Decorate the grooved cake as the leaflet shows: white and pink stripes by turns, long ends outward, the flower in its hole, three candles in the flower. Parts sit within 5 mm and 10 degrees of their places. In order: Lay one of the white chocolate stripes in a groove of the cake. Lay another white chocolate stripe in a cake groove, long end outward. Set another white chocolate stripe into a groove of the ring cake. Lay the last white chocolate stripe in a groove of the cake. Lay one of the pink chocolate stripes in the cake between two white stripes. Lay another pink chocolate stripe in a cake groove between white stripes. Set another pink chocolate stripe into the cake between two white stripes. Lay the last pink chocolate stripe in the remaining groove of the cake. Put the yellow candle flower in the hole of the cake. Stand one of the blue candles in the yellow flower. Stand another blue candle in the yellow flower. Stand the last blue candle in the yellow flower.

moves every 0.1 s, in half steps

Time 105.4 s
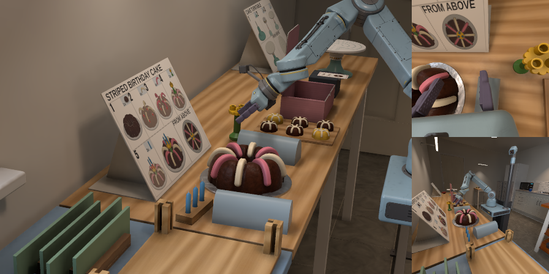C521 R532660731430571511516501599071e623585767

R535492606500534500500e553484519
R534492609502532499500e550486517
R531494608502532499500e545490515
R525498591500528500500e534494511
R518502572500522500500e522500511
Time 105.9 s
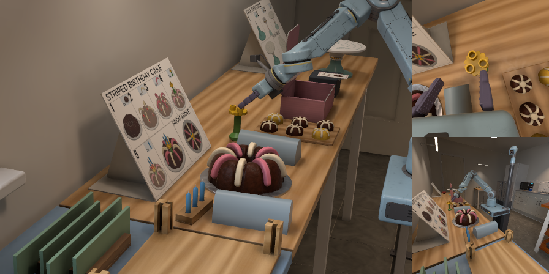C521 R540659758436571530543501590071e636582771

R508504544500514500500
R501508520
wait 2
R500500500
hold
R498500501
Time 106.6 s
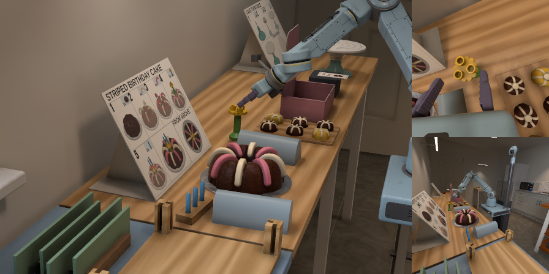C521 R541660763438571533547501588071e637582773

R494508502
R490518503502500499500
R483528505
R479534508
R479532508
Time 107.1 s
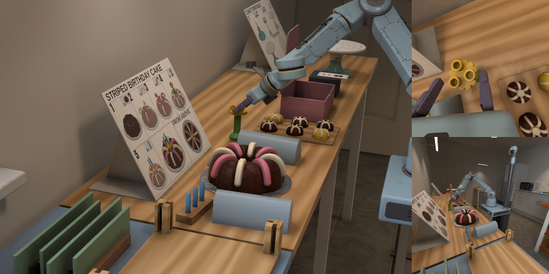C521 R537667764438571533547500588071e633587774

R483526505
R487518499
R491510498
hold
R498500499
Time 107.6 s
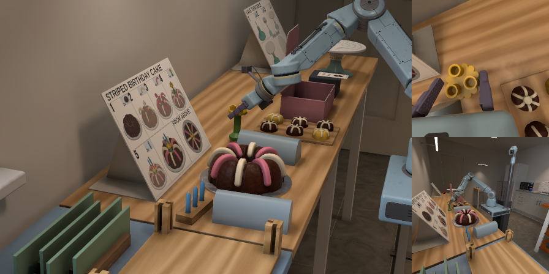C521 R534670764438571533547500588071e629590775

R499500498500500500482
Re502506506
hold
hold
hold
hold
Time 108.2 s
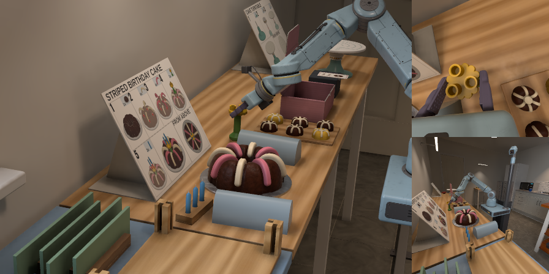C521 R534670764438571533547500588057e629591776

R501490502500500500496
R500478500
R501462496
R498448486500496500500
R497436466500488500500e520462476
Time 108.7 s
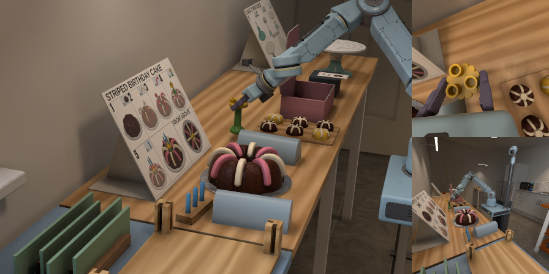C521 R534664763438571533546500589057e631585773

R495436443500480500500e518464476
R495444421500472500500e512468474
R493458405500466500500e504476476
R493472398500464500500e495486481
R492478396500464500500e488492485
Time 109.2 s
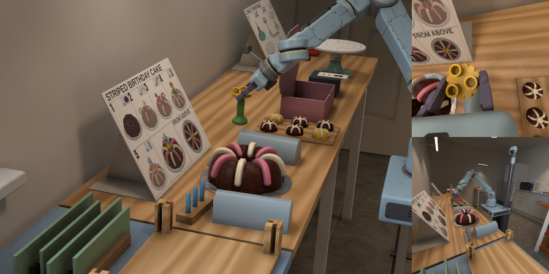C521 R532649741431571515521499598057e634578766

R494484394500464500500e482496486
R494488396498464501500e477498485
R494488396498462501500e475500486
R495486398500464500500e471504485
R494486396500464500500e467508484
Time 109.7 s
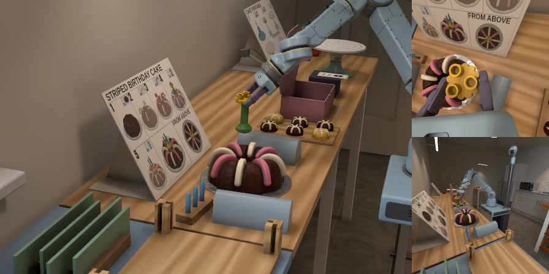C521 R531645712430571491486500599057e627577762

R495488398500464500500e464510483
R495492398500464500500e458514482
R496496402500464500500
R497502420498472501500
R499506442498480501500
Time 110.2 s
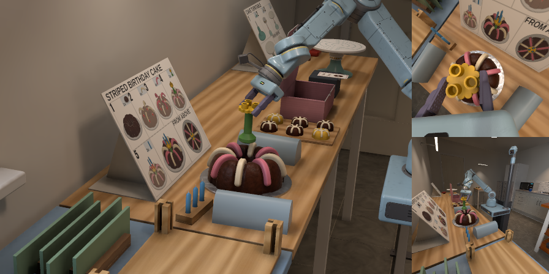C521 R530644686437571469456500590057e616581757

R500510469500488500500
R501510487
hold
hold
hold
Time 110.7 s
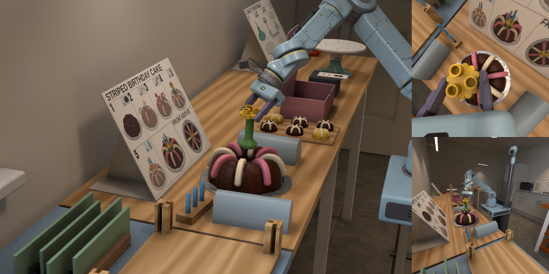C521 R530645681438571466451500587057e614582755

R498512501
R498530501499500498500
R498550499e476530511
R498562501
R498566501
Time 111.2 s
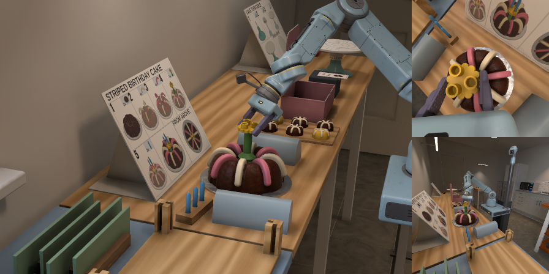C521 R529655681439571466451500587057e609588757

R500560500
R502550499
R500540500
R500528500
R500518500e492522510
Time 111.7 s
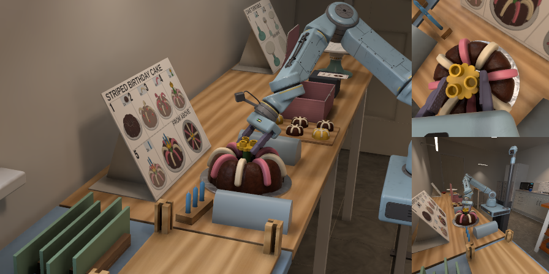C521 R529668681439571466451500587057e603596759

Re496514509
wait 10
R500502500
hold
hold
hold
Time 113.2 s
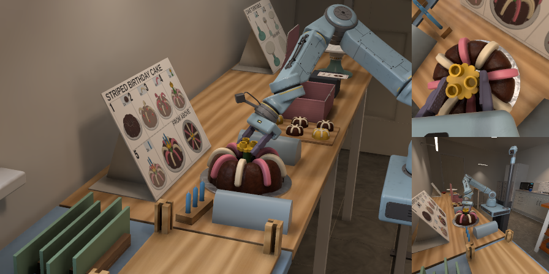C521 R529669681439571465451500587057e603598760

hold
hold
hold
hold
R500502500500500500510
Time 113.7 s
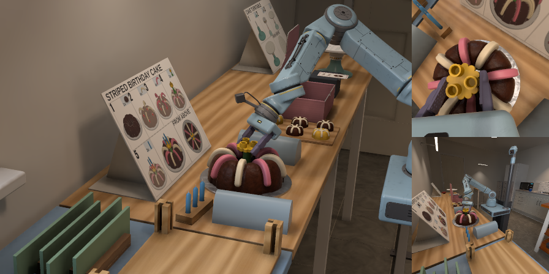C521 R529669681439571465451500587057e603598760

R500502500500500500508
hold
hold
hold
hold
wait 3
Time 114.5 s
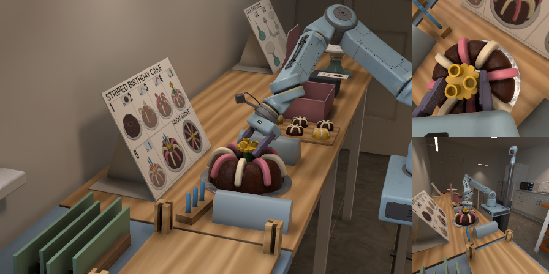C521 R529669681439571465451500587065e603598760

R501494504
R505486509
R513470511
R519458507
R510458491
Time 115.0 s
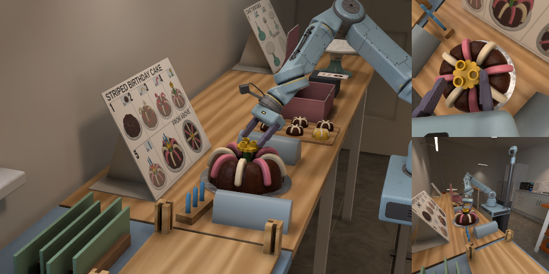C521 R532662683439571465451500587065e608592760

R495472472500502500460
R475486445500504500460
R460498422500506500460e442514439
R451510412500506500500e432526432
R449516412500506500500e432530425
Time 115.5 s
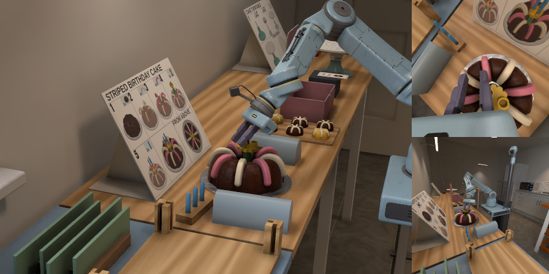C521 R523660665438571468455501589021e598592747

R449518412501506502500e435530422
R447520413501506502500e441534419
R448522417500506500500e446536417
R449524419498506501500e453538419
R456524431499506502500e462536429
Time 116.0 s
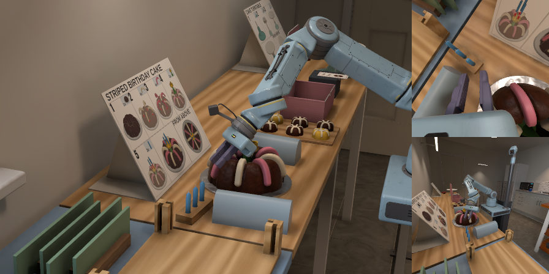C521 R509666642435571471460501592021e582601725

R465522447501504502500e472532443
R478514471
R489510489
R498504499
hold
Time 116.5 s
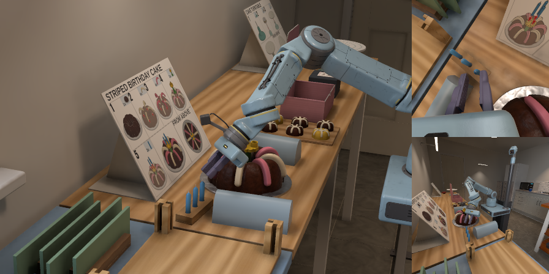C521 R505669636435571472461500592021e578606716

hold
hold
R495508497
R493516496
R490528494499502498500
R490536494
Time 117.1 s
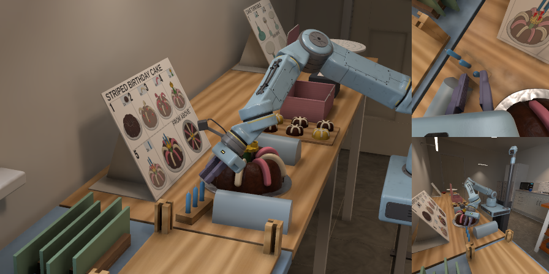C521 R504674635435571473462501592021e577609715

R490536494500500500500
R492528494e488528495
R496520493
R498512494
hold
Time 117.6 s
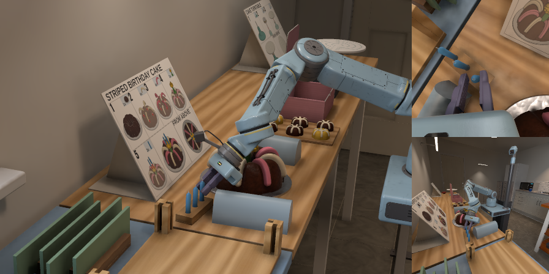C521 R502680634435571473462501592021e575614713

hold
R498500501500500500488
hold
hold
hold
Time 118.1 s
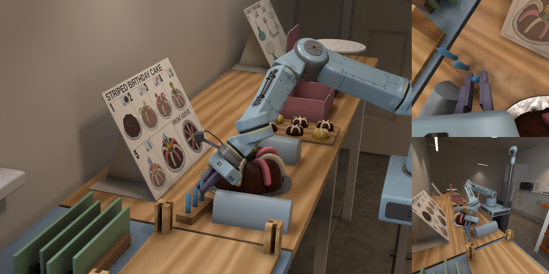C521 R502680634435571473462501592011e574614713

hold
hold
R500490500500500500497
R502478499
R502466501
R504460505
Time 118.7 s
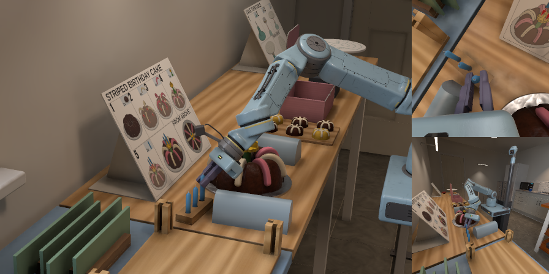C521 R502674634435571473462501592011e576611713

R512450520500502500500
R525444539500506500500e526452536
R538442562500510500500e537444552
R546446577500510500500e548438562
R551452581502510499500e552440562
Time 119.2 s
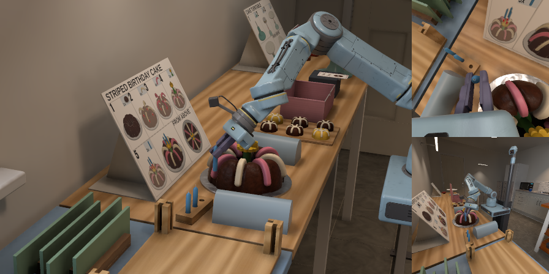C521 R511660649433571477468500595011e584598724

R554454585502512499500e559442563
R553460587500514500500e564444561
R553462587500512500500e568446558
R555466589500512500500e572450557
R554472585499512498500e572458551
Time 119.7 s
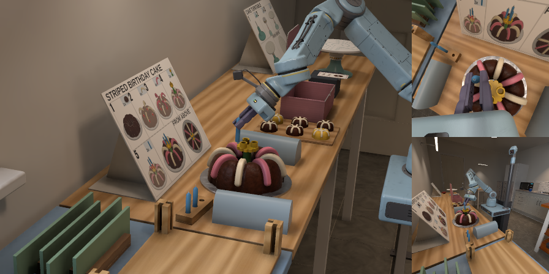C521 R526649672431570485479500598011e602583740

R541486568499510498500e556472539
R527500545502508499500e532486525
R513510524e512496513
R505510509
hold
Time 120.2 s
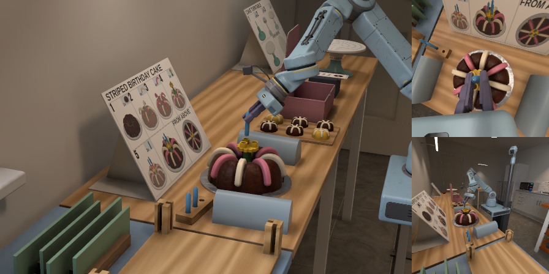C521 R531649681430571489484500599011e610579747

hold
hold
R499506502
R499510504498500501500
R499514502
R501516502
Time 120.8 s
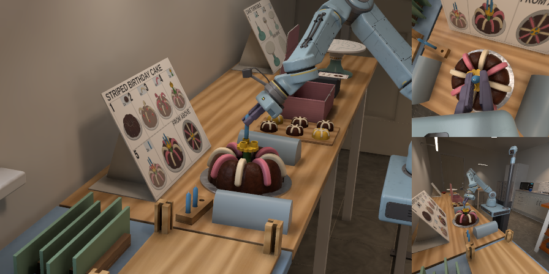C521 R531652681430571488484500599011e609580748

R500516500
R500514500
R500512500
R500510500
hold
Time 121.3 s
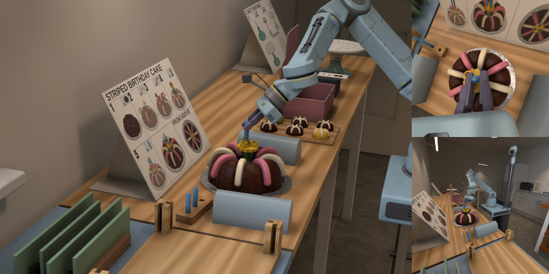C521 R531655681430571488484500599011e607582748

hold
hold
hold
R500500500500500500506
hold
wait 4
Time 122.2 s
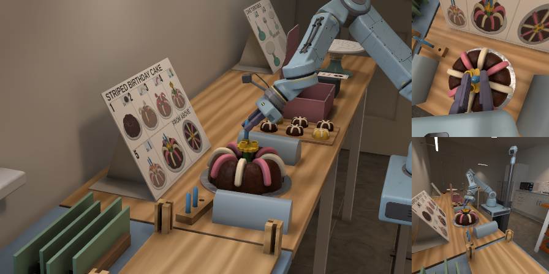C521 R531655681430571488484500599017e607582748

R503494503
R508486506
R518470504
R522458498e532472497
R511464478499500498500e513480486
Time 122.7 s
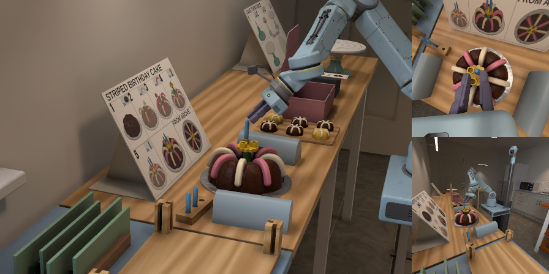C521 R535648682430571488484500599017e613578748

R491486459501500496504e483496469
R470508436500500494500e451512451
R458520422500500494500e434526439
R450528416500500494500e428534433
R448532417500500494500e429542430
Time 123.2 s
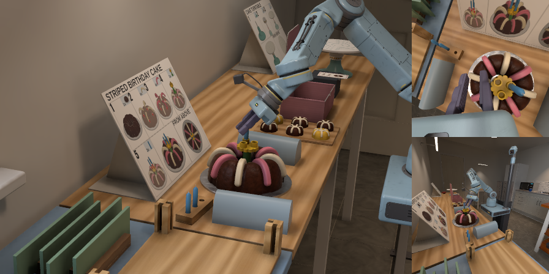C521 R525652662434575489484501599021e600582735

R449534421501500496500e435544431
R449536421503500495500e439548429
R447534421501500496500e445552426
R447536421501500496500e450554424
R448536423501500496500e454556423
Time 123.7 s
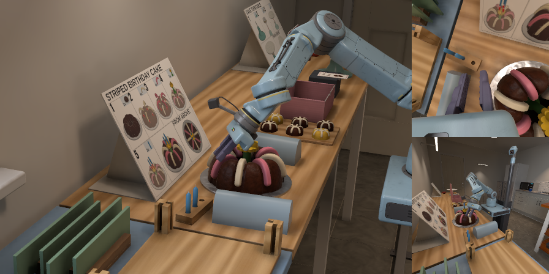C521 R511662641438578490484500599021e584595714

R451536426501500496500e461556424
R458536437501498496500
R467530453
R479520475499500498500
R489510491
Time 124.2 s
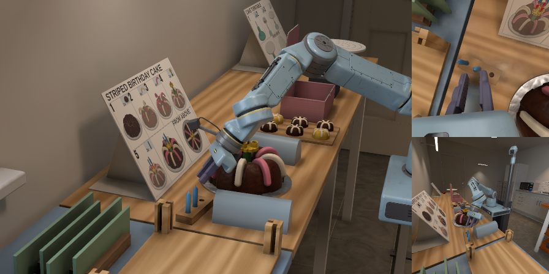C521 R502669628441580490484500599021e577607698

R497502497
hold
R500502500
hold
hold
hold
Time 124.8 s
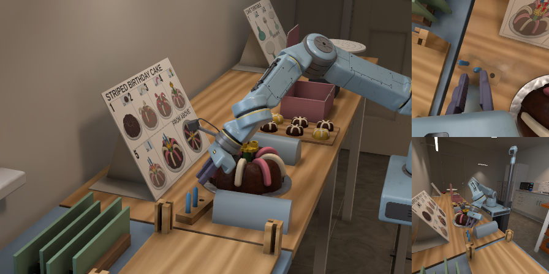C521 R502670627441580490484500599021e576608698

R498506501
R494516500501500502500
R489530497
R489536497
R489534497
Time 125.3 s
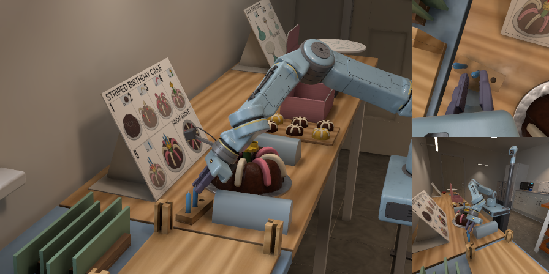C521 R500676627441580490484500599021e575612696

R491528496e491526496
R494520493
R496512495
hold
R500500500
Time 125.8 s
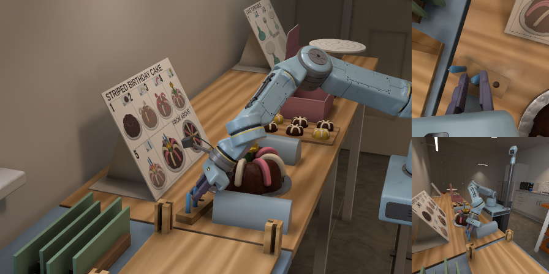C521 R498680626440580490483500599021e574616695

R500500500500500500488
hold
hold
hold
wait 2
R500490500
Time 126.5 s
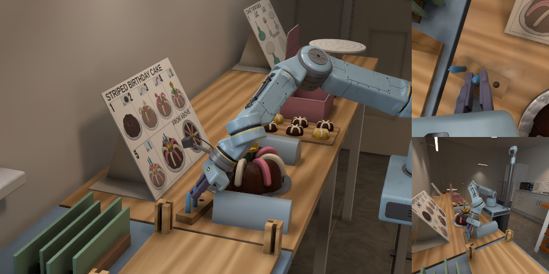C521 R498680626441580490483500599011e574616695

R500480500
R502470501
R506466509500502500500
R518460528500508500500
R532456549500514500500e520450542
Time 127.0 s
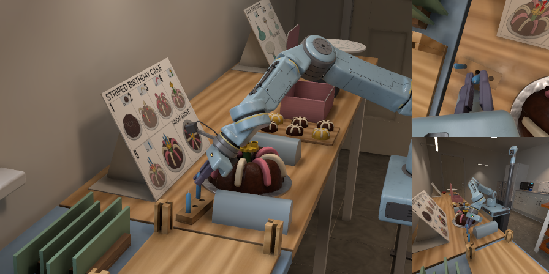C521 R501671630440580493487500599011e576609697

R544456569500518500500e525442555
R548456578500522500500e535436559
R553456581499524498500
R554458583499524498500
R554458583500524500500e548438553
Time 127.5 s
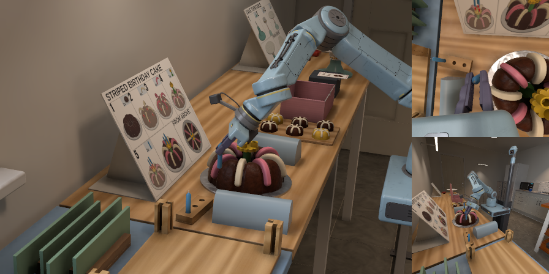C521 R515659651440580505508500600011e586592712

R554460583500524500500e551444550
R554462583499524498500e554446547
R553464581499522498500e555448543
R546474568500520500500e549458534
R533486553502516499500e537472523
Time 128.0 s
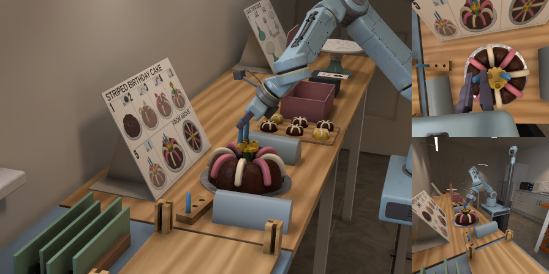C521 R527650671441579515526501596011e600578725

R519496530e520486513
R508500514500504500500
R504504505
hold
hold
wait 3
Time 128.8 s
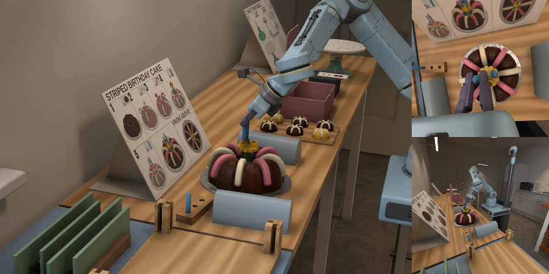C521 R530650675442580518530501595011e603576727

R498504501
R498510501501502498500
R500514500
R499514498
R499514498
